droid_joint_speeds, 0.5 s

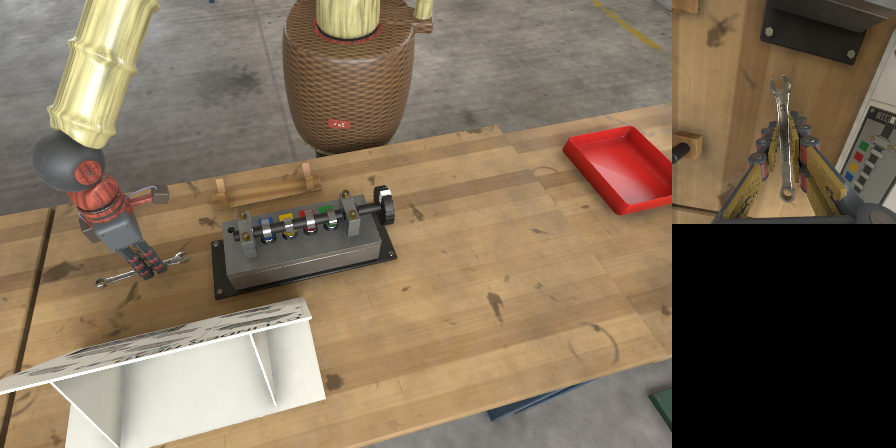R joints 24 48 24 58 0 50 28, 712 -303 58, 1 -1 -100, 78 62 0, 13. Torso joints 255. Base. Camera 1027 107 705, -57 -8 -82, -14 99 -1

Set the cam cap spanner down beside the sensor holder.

[0.00, 0.07, 0.01, -0.03, 0.00, -0.04, 0.00, 1.00, 0.000, 0.000, 0.000, 0.000]
